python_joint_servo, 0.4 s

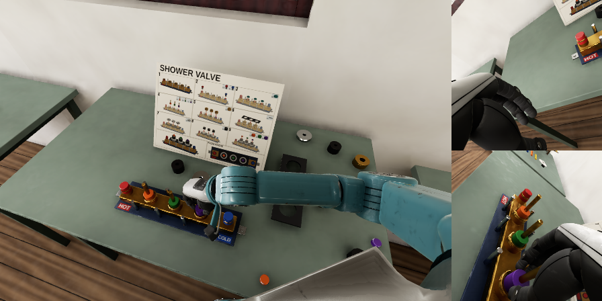R joints 37 31 -69 119 19 -71 42, 375 -41 80, 0 0 -100, 83 56 0, 21, tips 15 28 124, 23 64 125, 6 64 125. L joints -24 52 28 132 55 -72 10, 345 393 180, 0 0 -100, -99 15 0, 29, tips 15 -25 124, 24 -69 125, 7 -69 126. Torso joints 409. Base. Head -19 50. Camera 110 -25 621, 61 -20 -77, -32 -95 0
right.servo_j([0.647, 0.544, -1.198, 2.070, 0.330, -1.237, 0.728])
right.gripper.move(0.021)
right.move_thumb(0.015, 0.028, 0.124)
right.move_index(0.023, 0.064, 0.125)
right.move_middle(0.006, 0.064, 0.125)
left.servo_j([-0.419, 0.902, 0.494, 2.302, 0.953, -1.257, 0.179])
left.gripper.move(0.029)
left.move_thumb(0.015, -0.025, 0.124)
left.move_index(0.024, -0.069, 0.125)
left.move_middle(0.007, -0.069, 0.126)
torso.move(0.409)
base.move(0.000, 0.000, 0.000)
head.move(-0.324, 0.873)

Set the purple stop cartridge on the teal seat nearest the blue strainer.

right.servo_j([0.641, 0.543, -1.201, 2.061, 0.324, -1.227, 0.727])
right.gripper.move(0.006)
right.move_thumb(0.016, 0.052, 0.116)
right.move_index(0.022, 0.053, 0.121)
right.move_middle(0.006, 0.052, 0.120)
left.servo_j([-0.417, 0.903, 0.494, 2.301, 0.953, -1.257, 0.179])
